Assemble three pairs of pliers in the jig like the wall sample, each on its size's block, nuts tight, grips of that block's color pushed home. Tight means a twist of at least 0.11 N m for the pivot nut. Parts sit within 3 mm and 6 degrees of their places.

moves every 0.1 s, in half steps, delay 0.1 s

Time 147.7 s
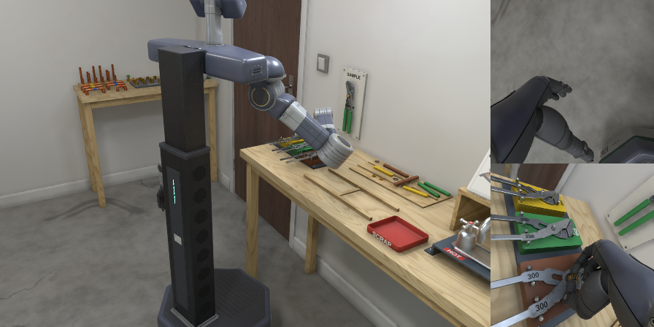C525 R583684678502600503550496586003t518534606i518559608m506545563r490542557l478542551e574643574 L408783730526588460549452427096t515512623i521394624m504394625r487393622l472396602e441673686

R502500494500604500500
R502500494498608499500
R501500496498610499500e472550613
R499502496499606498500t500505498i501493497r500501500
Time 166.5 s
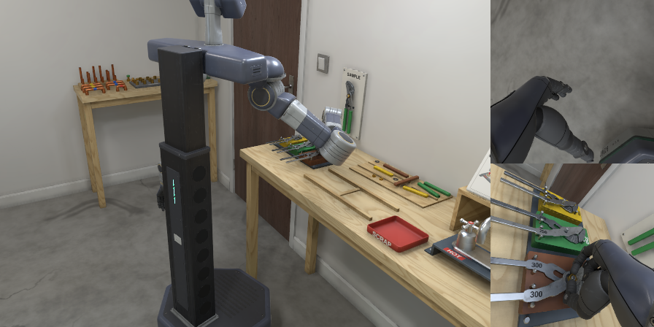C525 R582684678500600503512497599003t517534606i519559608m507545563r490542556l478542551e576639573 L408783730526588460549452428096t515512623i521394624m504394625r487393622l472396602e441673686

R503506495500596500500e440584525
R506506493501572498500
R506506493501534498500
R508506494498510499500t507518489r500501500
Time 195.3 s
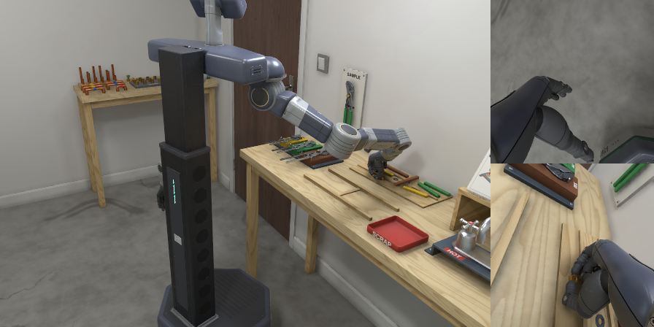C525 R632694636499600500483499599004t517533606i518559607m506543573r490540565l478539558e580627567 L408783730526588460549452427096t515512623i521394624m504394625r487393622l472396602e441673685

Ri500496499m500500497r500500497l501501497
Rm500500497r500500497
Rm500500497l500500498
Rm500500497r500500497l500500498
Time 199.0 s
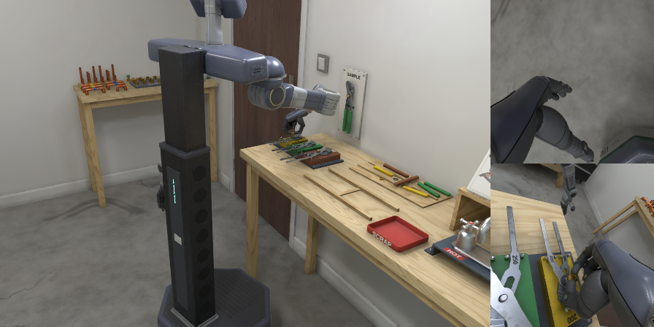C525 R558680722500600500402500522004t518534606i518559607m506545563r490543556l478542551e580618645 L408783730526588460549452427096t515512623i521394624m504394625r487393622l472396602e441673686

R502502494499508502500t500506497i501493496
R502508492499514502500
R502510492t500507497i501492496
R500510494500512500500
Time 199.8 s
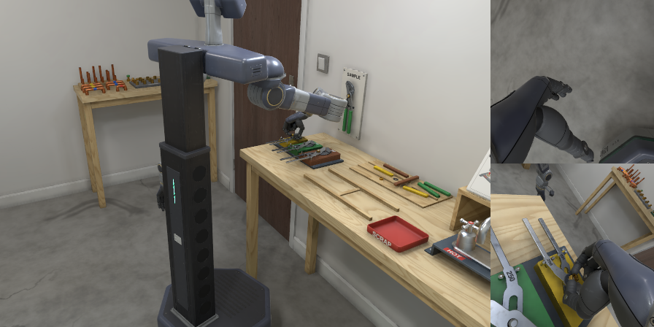C525 R558683721499600499429500571003t517534606i518558607m506545563r490543556l478542551e588619630 L408783730526588460549452427096t515512623i521394624m504394625r487393622l472396602e441673685

R501498498502578501500e527402484
R501498496500562500500
R501500496500548500500e499426518
R499500496500544500500
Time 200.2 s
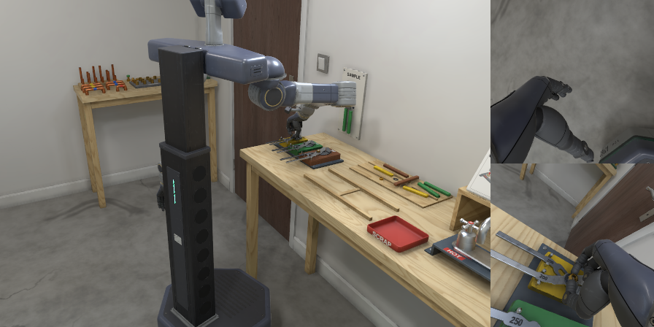C525 R559683721499600500470500595003t517534606i518558607m506545562r490543556l478542551e591600629 L408783730526588460549452428096t515512623i521394624m504394625r487393622l472396602e441673686

R499498496500542500500e487440527
R499498496500544500500 Le502502499
R499500496500548500500e495498511
R499498498502552501500
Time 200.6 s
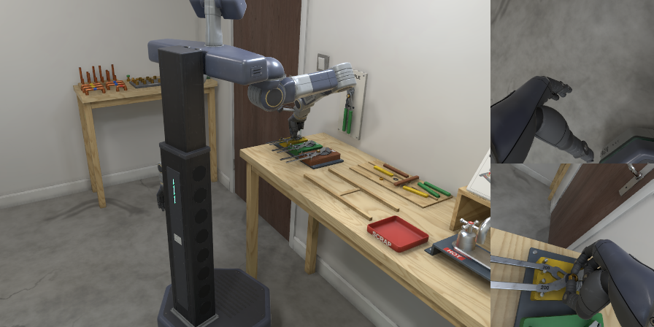C525 R559683721500600500498500600003t517534606i518558607m506545562r490543556l478542551e589592634 L408783730526588460549452427096t515512623i521394624m504394625r487393622l472396602e441673685

R501500498502556501500
R501498498502560501500e495534517
R499498498500580500500
R499498498500600500500e466536559
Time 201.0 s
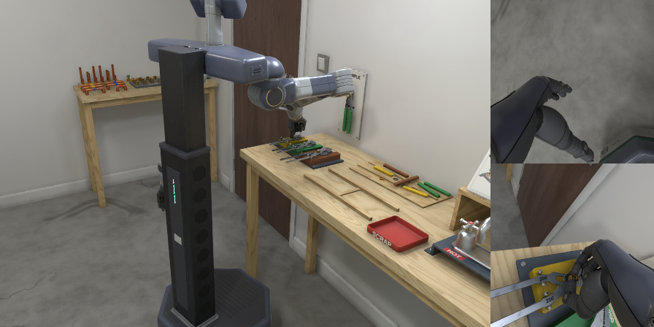C525 R559683721500600501541499591003t518534606i518558607m506545562r490543556l478542551e587600638 L408783730526588460549452427096t515512623i521394624m504394625r487393622l472396602e441673685

R499500498500608500500
R499500498500610500500e440534577
R499500498500610500500
R499500498498610499500e428534568
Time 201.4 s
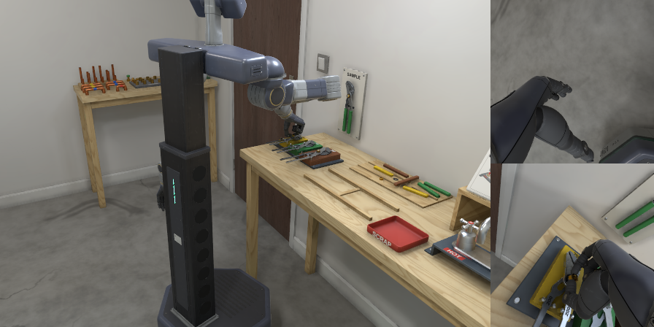C525 R559683721500600502594499534003t517534606i518558607m506545562r490543556l478542551e576608653 L408783730526588460549452428096t515512623i521394624m504394625r487393622l472396602e441673686

R499502498498610499500
R497500497498600499500t500505498i501494497e429520551
R498500493497560497500t500501499i500498499
R500496494497510495500t500499500i500501500
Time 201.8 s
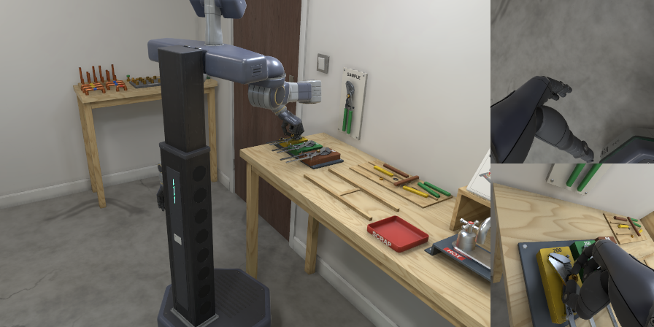C525 R559683721502600500592498461003t517534606i518558607m506545562r490543556l478542551e562613664 L408783730526588460549452427096t515512623i521394624m504394625r487393622l472396602e441673685

R502496494499454498500t500498500i500502500
R503496497500412500500t500496501i500503500
R503498497500396500500t500496501i500503500e570468448
R503500497500394500500t500497500
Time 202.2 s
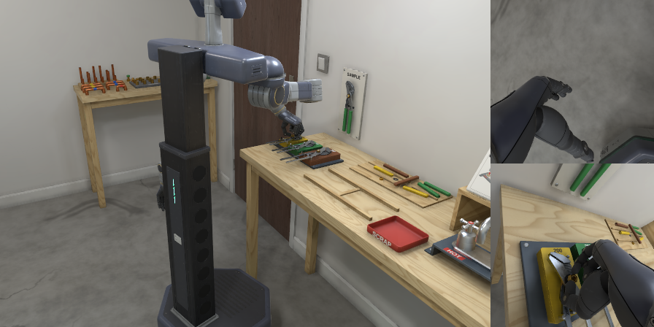C525 R559683721504600500599496511009t517530607i518562608m506545562r490543556l478542551e572609656 L408783730526588460549452427096t515512623i521394624m504394625r487393622l472396602e441673685

R502500499500394500500t500498499e568462431
R500498500502394501500t500500499i499501500m500500501r500499501l500500501
R500498500501394502500m500499505r500498504l500498504e556462422
R500498500499396502500t500501500i500501500m500498507l500499503
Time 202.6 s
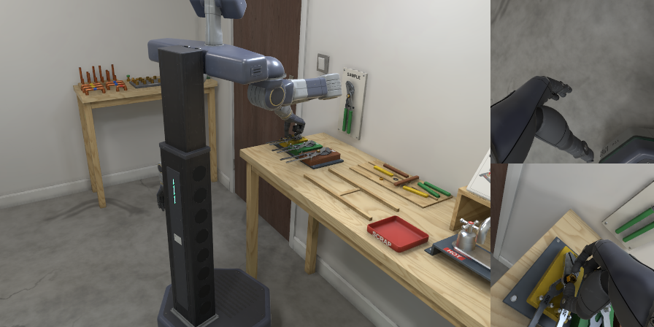C525 R559683721503600502569496572011t518529606i518563608m506545563r490543556l478542551e586601641 L408783730526588460549452428096t515512623i521394624m504394625r487393622l472396602e441673686

R501498498500408500500i500501500m500498508r500498506l500499504e528456447
R500500500501418502500m500500506r500500504
R499500502501430502500m500500505r500500504l501498504e493434502
R501496502502450501500r500500503
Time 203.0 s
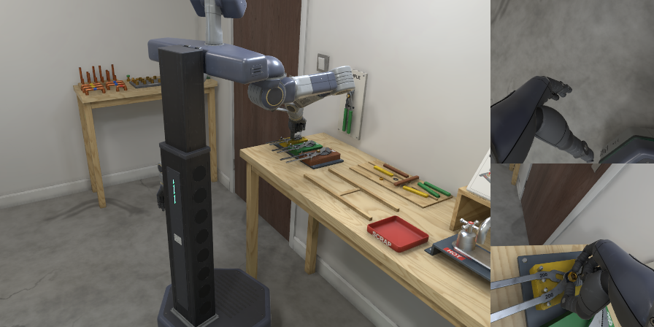C525 R559683721500600503508497600010t518529606i518564608m506543572r490541562l478541556e588590635 L408783730526588460549452427096t515512623i521394624m504394625r487393622l472396602e441673686

R503494505502466501500l501499503e488468513
R501496502502472501500r500500502
R500498500502472501500r500500502
R499498498500472500500l500500501
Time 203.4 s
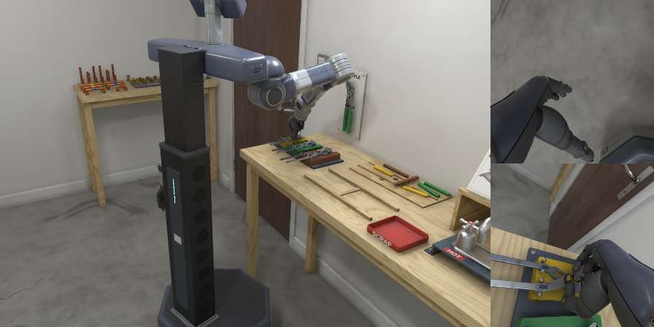C525 R559683722500600504482496598010t518529606i518564608m506543574r490541565l479539559e588589634 L408783730526588460549452427096t515512623i521394624m504394625r487393622l472396602e441673686

R501500498500472500500e521586460
R499500498500466500500
R499498498500452500500e501608473
R498496499500438500500e484616490
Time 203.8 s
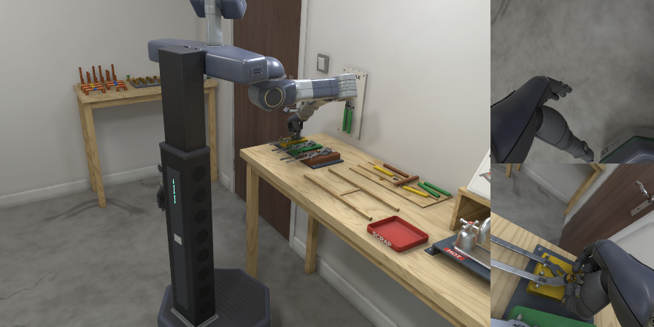C525 R559683722498600503454497589010t518529606i518565608m506543574r490541566l479539560e591608627 L408783730526588460549452427096t515512623i521394624m504394625r487393622l472396602e441673685

R499500498500430500500t500504500i500496500e471596517
R497502497500416500500t500505500i501495500
R496500499500408500500i501495500
R496498499502436501500i501495500
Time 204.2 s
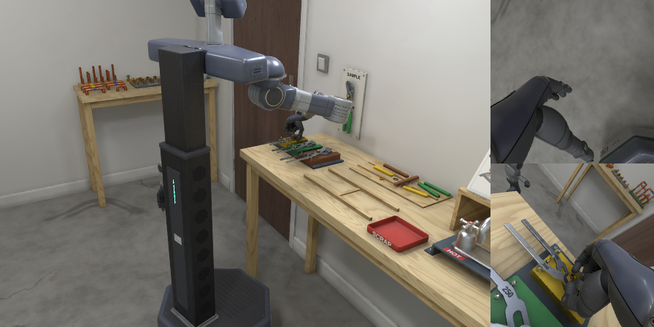C525 R559683722496600502416496555004t518533606i518561608m506543574r490541566l479539560e584622637 L408783730526588460549452427096t515512623i521394624m504394625r487393622l472396602e441673686

Rt500498500i500499499
R501498496501496498500t500501498i500497498m500501499r500500498l500500499
Rt501505497i501495496m500500497r500500497l501500497
R501498496500506500500t501507497i501494497
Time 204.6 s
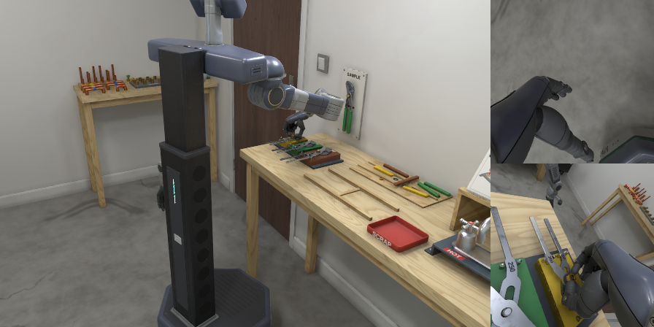C525 R558683722496600502407496537004t518532606i518559607m506543574r490541566l479539559e582621640 L408783730526588460549452427096t515512623i521394624m504394625r487393622l472396602e441673686

R501500498500542500500m500500497r500500497e523500459
R502500499501582498500t500507497i501492497m500500497r500500497l501500497e542486426
R503498495500586500500m500500497e542458435
R502498494502572501500m500500497r500500497e532428465
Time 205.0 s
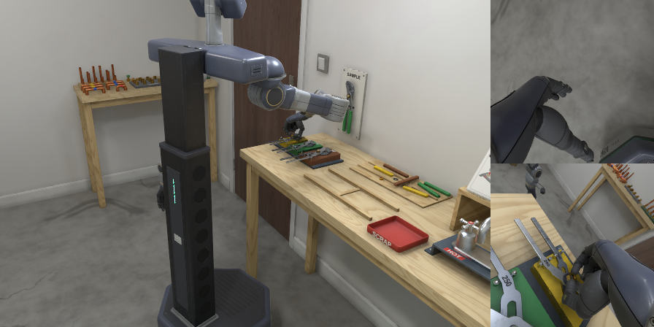C525 R559683722498600502429497570002t518534606i518559608m507543570r490541562l479539556e589617628 L408783730526588460549452427096t515512623i521394624m504394625r487393622l472396602e441673686

R501500496500566500500m500500497r500500497l500500498e520406493
R501500496500558500500
R501500498500546500500m500500497r499501497l500501498
R501500498500538500500
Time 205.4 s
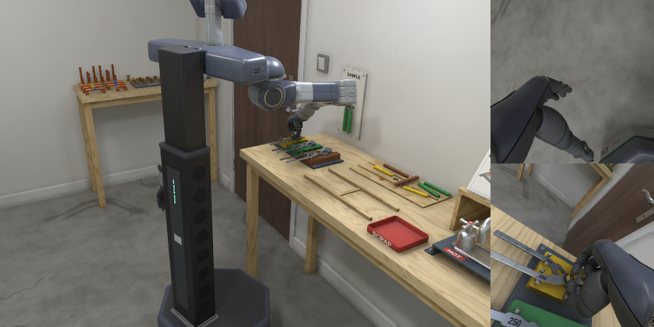C525 R559683722499600504467496594002t517534606i518559608m507543566r491540559l479539553e591599629 L408783730526588460549452427096t515512623i521394624m504394625r487393622l472396602e441673685

R499500496499534502500
R499500496499534502500m500501498r500501499l500501499e485458525
R499500496499534502500
R499502496500536500500e502516501
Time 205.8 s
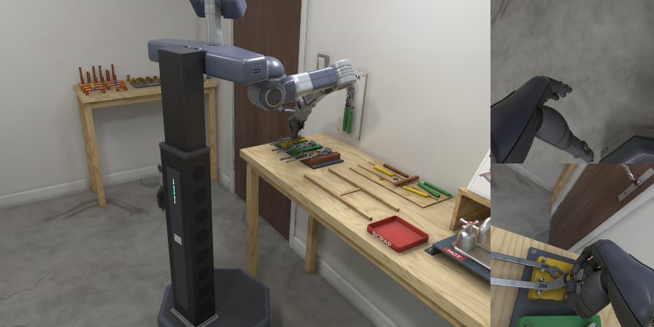C525 R559683722500600503491497600002t517534606i518559608m507544564r490541557l479541552e589590634 L408783730526588460549452428096t515512623i521394624m504394625r487393622l472396602e441673685

R499502496500554500500t501506497m500501499r500501499l500501499
R499500496500576500500e502562509
R501500496502592501500
R499500498500602500500e465548561
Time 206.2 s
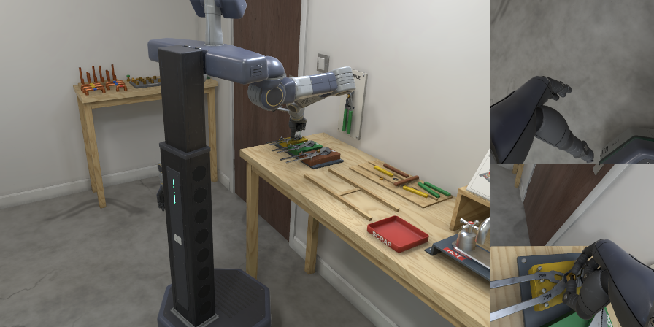C525 R559683721501600503536496593003t518534606i518559608m507545562r490542556l478542551e588601636 L408783730526588460549452427096t515512623i521394624m504394625r487393622l472396602e441673685

R499500498500608500500
R499500498501612498500e439540581
R499500496498612499500
R499500498498612499500e425536573
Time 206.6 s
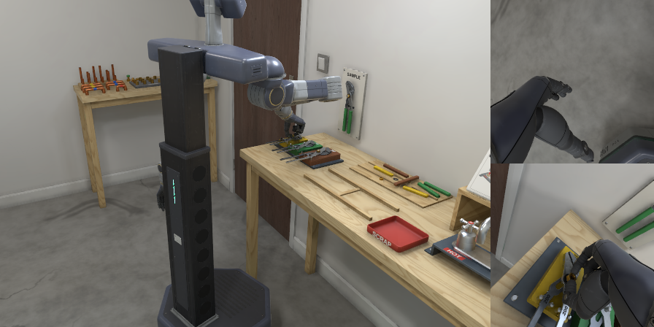C525 R559683721504600503592496539003t517534606i518559608m507545562r490542556l478542551e577609652 L408783730526588460549452427096t515512623i521394624m504394625r487393622l472396602e441673686

R499502498498612499500
R497502497498610501500e418528559
R498502493498590501500t501504499i501495498
R498500493499548502500t500501500i500499500
